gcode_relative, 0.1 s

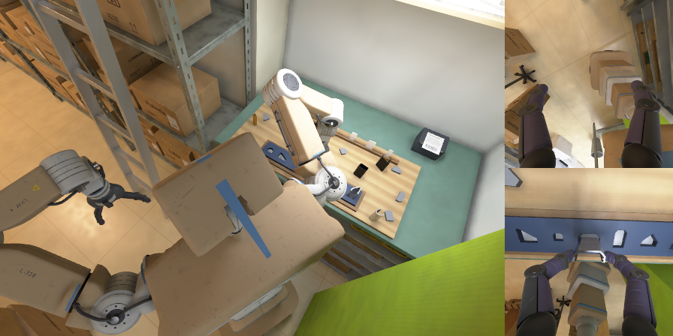R 216 -460 111, 0 1 -100, -91 -41 -1, 42, tips 0 -29 146, 0 30 146. L 318 259 255, 0 0 -100, 0 -100 0, 126, tips 0 75 146, 0 -74 147. Base. Camera -139 47 979, 45 -27 -85, -51 -86 0

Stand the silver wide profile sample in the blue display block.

T1 G91 G1 X1.1 Y-1.5 Z0.3 A-0.2 B0.0 C0.3 S27.1
